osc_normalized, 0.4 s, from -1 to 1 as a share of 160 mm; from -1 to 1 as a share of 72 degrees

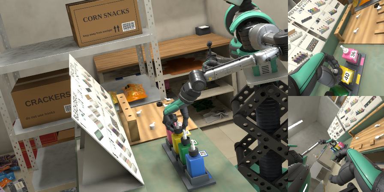R 197 -6 183, -59 81 -1, 81 59 -1, 51, tips 15 14 124, 24 80 126, 6 80 125, -10 40 66, -21 39 60. L 367 525 131, 1 4 -100, -95 31 0, 24, tips 16 -26 124, 24 -64 125, 6 -65 125, -10 -43 56, -22 -42 51. Base. Camera 201 1676 707, 22 -91 -34, -97 -17 -17

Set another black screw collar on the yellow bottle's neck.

[0.000, 0.000, 0.000, 0.000, 0.000, 0.000, -0.06, 0.000, 0.000, 0.000, 0.000, 0.000, 0.000, 0.000, 0.000, 0.000, 0.000, 0.000, 0.000, 0.000, 0.000, 0.000, 0.002, -0.006, 0.000, 0.000, 0.000, -0.595, 0.81, 0.000, 0.000, 0.000, 0.000, 0.000, 0.000, 0.000, 0.000, 0.000, 0.000, 0.000, 0.000, 0.000, 0.000, 0.000, 0.000, 0.000, 0.000]
